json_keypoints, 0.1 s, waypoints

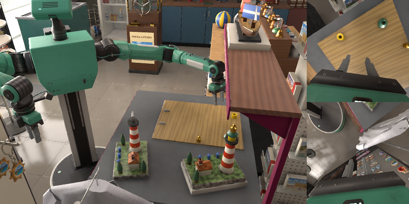R 631 -198 337, 0 1 -100, 88 48 1, 28. L 463 782 134, 15 7 -99, 24 -97 -3, 47. Base. Camera 1501 -84 954, -78 33 -53, 41 91 -2
{"right": {"points": [630.5, -199.1, 457.1, 609.7, -209.4, 336.9, 651.7, -186.3, 337.3]}, "left": {"points": [445.1, 774.6, 252.7, 471.4, 749.7, 133.5, 455.5, 815.2, 135.4]}, "base": [0.0, 0.0, 0.000]}

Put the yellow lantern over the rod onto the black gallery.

{"right": {"points": [631.1, -198.4, 457.1, 609.6, -209.6, 337.2, 651.6, -186.6, 337.1]}, "left": {"points": [460.5, 824.4, 237.8, 490.1, 801.5, 118.9, 471.6, 866.4, 120.9]}, "base": [-0.2, 0.3, 0.001]}
